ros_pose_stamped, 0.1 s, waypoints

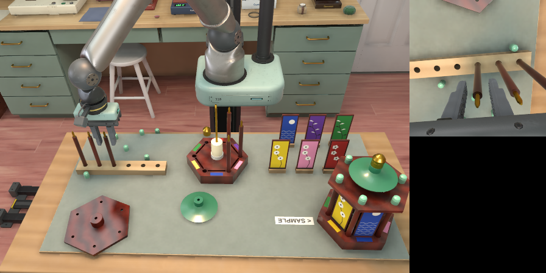R 459 -337 136, -1 0 -100, 0 -100 0, 30. Camera 1188 8 820, -74 -6 -67, -5 100 -4
pose: {position: {x: 0.4587, y: -0.3368, z: 0.1359}, orientation: {x: -1.000, y: 0.000, z: 0.003, w: 0.002}}
gripper: {position: 0.0301}

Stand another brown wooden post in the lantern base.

pose: {position: {x: 0.4588, y: -0.3368, z: 0.1366}, orientation: {x: -1.000, y: 0.000, z: -0.002, w: 0.000}}
gripper: {position: 0.0001}
